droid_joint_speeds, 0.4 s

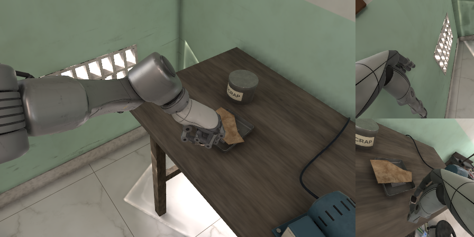R joints 55 99 -92 84 64 -57 107, 465 -842 41, 0 0 -100, 1 -100 0, 11, tips 17 33 122, 18 72 124, 7 48 70, -11 46 62. L joints 39 -6 -39 109 -8 -115 47, 570 -54 79, 0 0 -100, -100 0 0, 104, tips 9 10 133, 25 -112 135, 6 -113 135, -11 -113 131. Torso joints 586. Camera -2 -846 600, 69 9 -72, 16 -99 2

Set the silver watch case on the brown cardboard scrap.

[0.07, -0.12, 0.05, -0.27, 0.12, -0.05, -0.22, 1.00, 0.000, 0.000, 0.000, 0.000, 0.000, 0.000, 0.000, 0.000, 0.000, 0.000, 0.000, 0.000, 0.00, 0.00, 0.00, 0.00, 0.00, 0.00, 0.00, 0.00, 0.000, 0.000, 0.000, 0.000, 0.000, 0.000, 0.000, 0.000, 0.000, 0.000, 0.000, 0.000, 0.000]
